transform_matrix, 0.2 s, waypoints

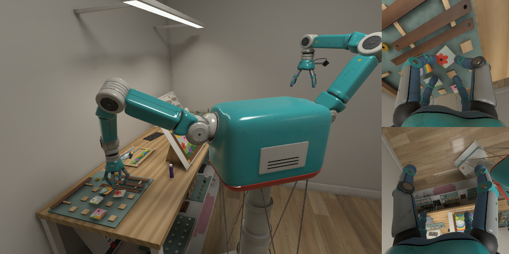R 279 -396 465, 0 0 -100, 0 100 0, 126, tips 0 -73 123, 72 0 123, 0 72 123, -72 0 123. L 198 631 84, -1 0 -100, -18 -98 1, 49, tips 0 31 123, 31 0 123, 0 -31 123, -31 0 123. Base. Camera -675 452 654, 92 -20 -35, -23 -97 -4
right matrix: -1.000 0.000 -0.001 0.279 0.000 1.000 0.002 -0.396 0.001 0.002 -1.000 0.465; gripper: 0.126; thumb: 0.000 -0.073 0.123; index: 0.072 0.000 0.123; middle: 0.000 0.072 0.123; ring: -0.072 0.000 0.123
left matrix: 0.984 -0.181 -0.009 0.198 -0.181 -0.984 -0.004 0.631 -0.008 0.005 -1.000 0.084; gripper: 0.049; thumb: 0.000 0.031 0.123; index: 0.031 0.000 0.123; middle: 0.000 -0.031 0.123; ring: -0.031 0.000 0.123
base: 0.000 0.000 0.000

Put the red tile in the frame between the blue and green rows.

right matrix: -1.000 0.000 -0.001 0.280 0.000 1.000 0.000 -0.396 0.001 0.000 -1.000 0.465
left matrix: 0.984 -0.179 -0.012 0.196 -0.179 -0.984 -0.001 0.633 -0.011 0.003 -1.000 0.062; thumb: 0.000 0.032 0.123; index: 0.030 0.000 0.123; middle: 0.000 -0.030 0.123
base: -0.001 0.000 0.001
